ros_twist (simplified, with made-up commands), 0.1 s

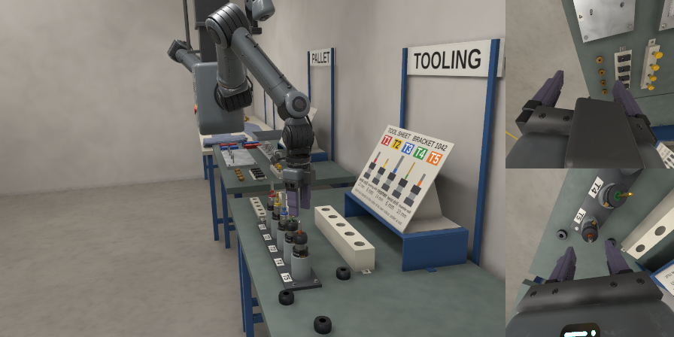R 155 -618 1047, 0 0 -100, 73 68 0, 55. L 100 581 1108, 0 0 -100, 91 -41 0, 94. Base. Camera -149 -1667 1446, 16 96 -25, 98 -18 -5

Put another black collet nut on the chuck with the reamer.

right_twist: {linear: {x: 0.000, y: 0.000, z: 0.000}, angular: {x: 0.00, y: 0.00, z: 0.00}}
right_gripper: {position: 0.055}
left_twist: {linear: {x: 0.000, y: 0.000, z: 0.000}, angular: {x: 0.00, y: 0.00, z: 0.00}}
left_gripper: {position: 0.094}
cmd_vel: {linear: {x: -0.018, y: 0.001}, angular: {z: 0.00}}
